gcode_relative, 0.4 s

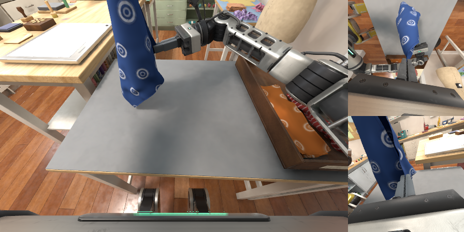R 516 52 173, -24 95 -19, 97 23 -5, 2. L 455 106 418, -1 -41 -91, 97 -23 9, 2. Base. Head 0 53. Camera 114 0 352, 61 0 -80, 0 -100 0

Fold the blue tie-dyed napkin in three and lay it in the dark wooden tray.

T1 G91 G1 X-12.5 Y-13.4 Z4.6 A-3.7 B0.0 C-1.0 S0.0
T2 G91 G1 X-10.5 Y2.5 Z-1.5 A0.3 B-6.1 C-13.3 S0.0
